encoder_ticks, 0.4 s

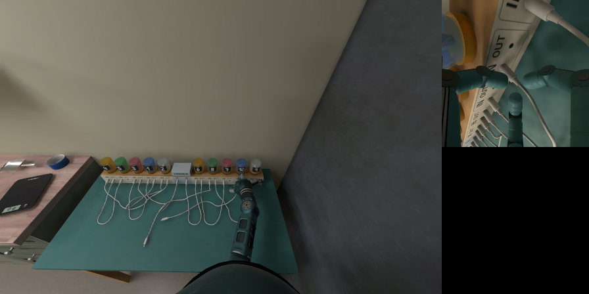R joints 1 7 84 60 -22 131, 608 74 45, 58 33 -75, -77 -9 -63, 21, tips 0 -19 137, 16 9 136, -17 10 136. Torso joints 720. Base. Head 17 43. Camera 109 24 801, 70 22 -68, 30 -96 0
2063,2131,3007,2729,1793,3534,21,0,-19,137,16,9,136,-17,10,136,720,0,0,2048,2244,2536

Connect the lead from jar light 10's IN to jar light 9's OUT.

2080,2085,3126,2628,1732,3648,23,0,-20,136,17,10,137,-17,10,137,720,0,0,2048,2242,2536
